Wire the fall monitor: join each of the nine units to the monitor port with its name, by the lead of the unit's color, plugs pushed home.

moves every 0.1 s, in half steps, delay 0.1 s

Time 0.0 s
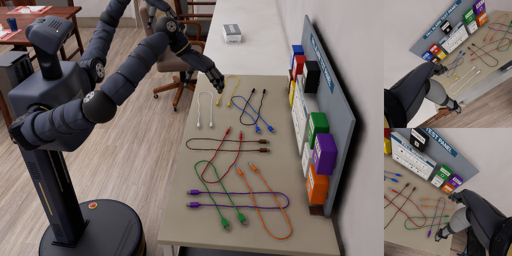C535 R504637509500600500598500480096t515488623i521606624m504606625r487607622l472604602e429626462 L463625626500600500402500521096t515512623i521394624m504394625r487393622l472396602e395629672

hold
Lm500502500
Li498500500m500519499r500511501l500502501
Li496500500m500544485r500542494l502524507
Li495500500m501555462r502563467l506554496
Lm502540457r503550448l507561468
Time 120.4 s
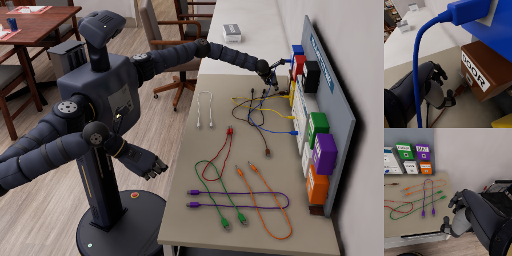C535 R465679456526587543585500447014t518526607i518567608m506543575r490540567l479539559e356662428 L607728668544590494486500401017t517476607i517433608m506457574r490460566l479461560e505663654

Lt501495499i501504499m500500499r500500499l500500499
Lt500500501i499497501m500500501r500500501l500500501
hold
hold
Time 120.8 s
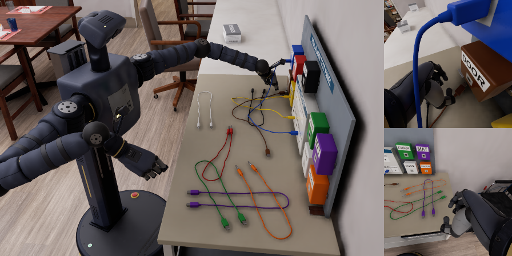C535 R465679456526587543585500447014t518526607i518567608m506543575r490540567l479539559e356662428 L607728668544590494486500401011t517473606i518436607m507457573r490460565l478461559e505663654

L515510484500496497500
L527518470499494494500
L524528471501494496500
L514532485
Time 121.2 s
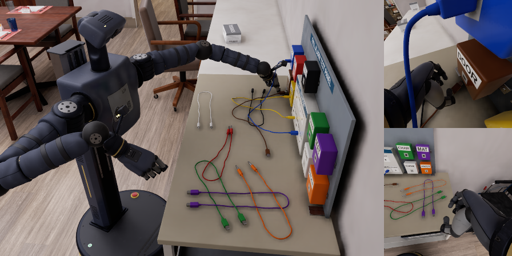C535 R464679456526587543585500447014t518526607i518567608m506543575r490540567l479539559e356662428 L610730665546589495488500401014t517474606i517433608m506457574r490460566l478461560e508664649

L505528494
L500520500498498499500
L500512500
L500504500500500500500
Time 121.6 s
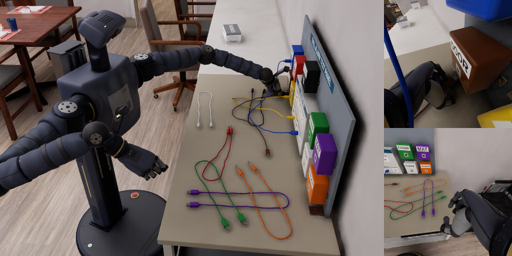C535 R465679456526587543585500447014t518526607i518567608m506543575r490540567l479539559e356662428 L612736663547588496490500400014t517474606i517433608m506457574r490460566l478461560e510668645

L500504500
hold
Lt500496500i500504500
Lt500495500i500505500
Li501505500
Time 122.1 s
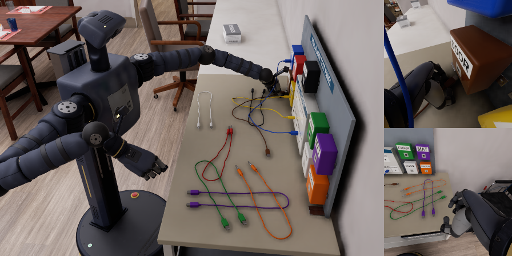C535 R464679456526587543585500447014t518526607i518567608m506543575r490540567l479539559e356662428 L612736663547588495490500400013t517473606i517433608m506457574r490460566l478461560e510668645

Li501505500
Li500502500
Lt501490495i502511494m500500499r500500499l501500498
Lt503477487i505521485m500500497r500500497
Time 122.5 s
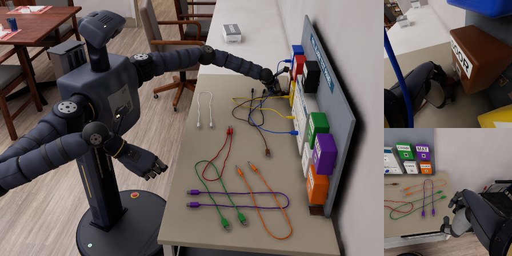C535 R464679456526587543585500447014t518526607i518567608m506543575r490540567l479539559e356662428 L612736663547588495490500400007t518469606i518438608m507457574r490460566l478461560e510668645

R500500500 Lt504472482i506527480l501500497
Lt504470479i507528478m500500497r500500497
L502500501t504469478i507528477m500500497r500500497l501500497
L502498501i507530476m500500497r500500497
